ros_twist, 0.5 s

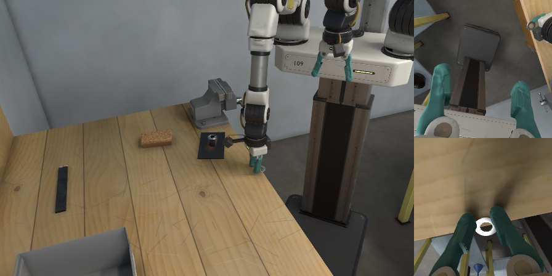R 413 -156 19, 0 -1 -100, -71 -71 0, 17. L 340 27 330, 0 0 -100, 0 -100 0, 72. Camera 1264 187 742, -71 -43 -55, -48 88 -6

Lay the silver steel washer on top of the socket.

right_twist: {linear: {x: -0.030, y: 0.028, z: 0.006}, angular: {x: 0.39, y: 0.39, z: -0.01}}
right_gripper: {position: 0.038}
left_twist: {linear: {x: 0.000, y: -0.001, z: 0.000}, angular: {x: 0.00, y: 0.00, z: 0.00}}
left_gripper: {position: 0.072}
